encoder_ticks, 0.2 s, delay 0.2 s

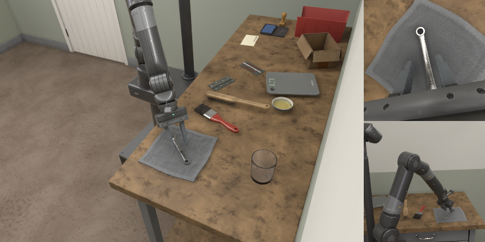R joints -37 19 11 120 13 9 -22, 440 437 43, 30 45 -84, 83 -56 0, 42. Camera 1036 916 830, -59 -45 -67, -55 83 -8
1631,2263,2172,3414,2198,2153,1794,42

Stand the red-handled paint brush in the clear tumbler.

1521,2181,2114,3413,2171,2257,1838,56
